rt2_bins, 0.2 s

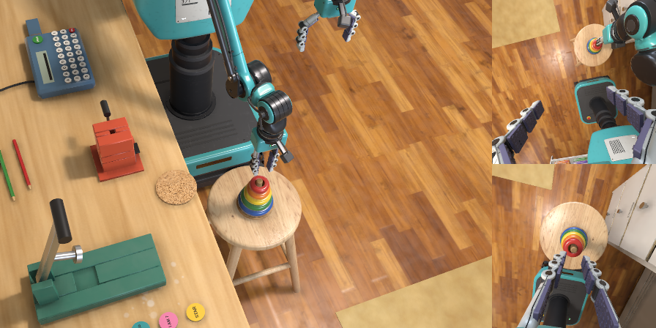R 621 0 656, 0 0 -100, 0 -100 0, 33. L 506 173 966, 0 0 -100, 0 -100 0, 116. Camera 1394 -478 1964, -50 27 -82, 36 93 9

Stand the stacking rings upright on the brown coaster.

0 128 128 128 128 128 128 183 128 128 128 128 128 128 0
